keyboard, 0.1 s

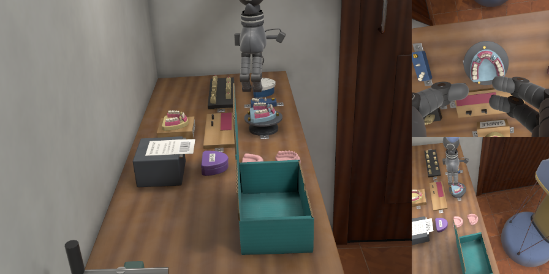R 97 510 1328, 0 100 0, -23 0 -97, 31, tips 0 -29 159, 15 26 160, -15 24 160. Base. Camera 634, -3 44 90, 100 8 0

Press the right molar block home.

> a6 r9 s5 q2 z7 thumb 0 1 -1
